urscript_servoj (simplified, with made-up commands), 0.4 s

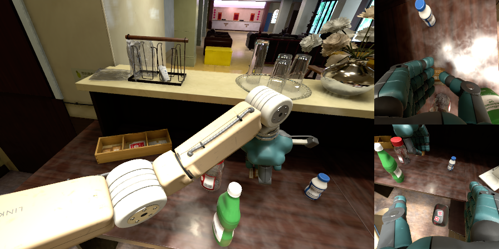R joints 28 73 112 91 -67 76, 590 -307 981, 56 50 -66, 71 -71 6, 156, tips 0 -96 181, 43 93 184, 14 93 184, -14 93 184, -43 93 184. L joints 78 2 52 12 -100 50, 767 12 904, 33 -11 -94, -85 -47 -24, 11, tips 0 20 179, 43 -17 183, 14 -17 183, -14 -17 183, -43 -17 183. Torso joints 357. Camera 320 -49 1317, 62 55 -56, 68 -73 3
right: servoj([0.4850, 1.2654, 1.9547, 1.5925, -1.1781, 1.3208])
right: rq_move(0)
right: set_thumb([0.000, -0.096, 0.181])
right: set_index([0.043, 0.093, 0.184])
right: set_middle([0.014, 0.093, 0.184])
right: set_ring([-0.014, 0.093, 0.184])
right: set_little([-0.043, 0.093, 0.184])
left: servoj([1.3641, 0.0275, 0.9055, 0.2122, -1.7405, 0.8777])
left: rq_move(237)
left: set_thumb([0.000, 0.020, 0.179])
left: set_index([0.043, -0.017, 0.183])
left: set_middle([0.014, -0.017, 0.183])
left: set_ring([-0.014, -0.017, 0.183])
left: set_little([-0.043, -0.017, 0.183])
set_torso([0.357])

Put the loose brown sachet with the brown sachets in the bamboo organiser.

right: servoj([0.4884, 1.2206, 1.9401, 1.5635, -1.2138, 1.3147])
left: servoj([1.3547, 0.0239, 0.8749, 0.2125, -1.7171, 0.8731])
left: rq_move(240)
left: set_index([0.043, -0.016, 0.183])
left: set_middle([0.014, -0.016, 0.183])
left: set_ring([-0.014, -0.016, 0.183])
left: set_little([-0.043, -0.016, 0.183])
set_torso([0.390])
